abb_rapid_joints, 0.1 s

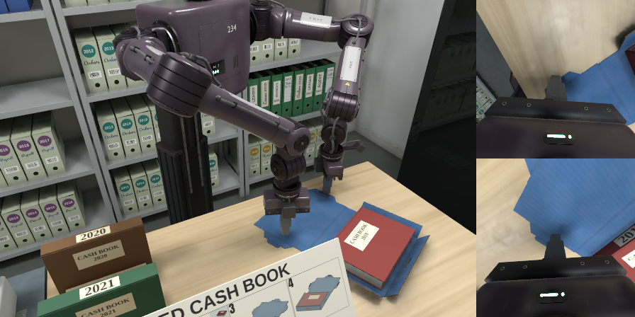R joints 96 23 -127 99 -55 0 29, 441 -105 33, 1 0 -100, 70 71 1, 0. L joints 85 33 -116 100 -62 -9 23, 424 139 14, 0 0 -100, 73 -69 0, 0. Torso joints 823. Base. Camera 821 -669 693, -58 61 -54, 74 68 -3
T_ROB_R: MoveAbsJ [96.2,22.5,-127.2,98.9,-54.5,-0.1,29.1], vmax, fine, tool0;
T_ROB_R: g_MoveTo 0.0;
T_ROB_L: MoveAbsJ [85.1,32.9,-116.2,100.3,-62.4,-9.3,22.6], vmax, fine, tool0;
T_ROB_L: g_MoveTo 0.0;
Set_torso [823.3];
Set_base [0.0,0.0,0.0];

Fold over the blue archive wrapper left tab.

T_ROB_R: MoveAbsJ [94.1,32.8,-124.0,102.5,-58.3,-3.3,21.7], vmax, fine, tool0;
T_ROB_L: MoveAbsJ [85.9,32.1,-118.0,100.0,-60.8,-8.6,23.2], vmax, fine, tool0;
Set_torso [821.0];
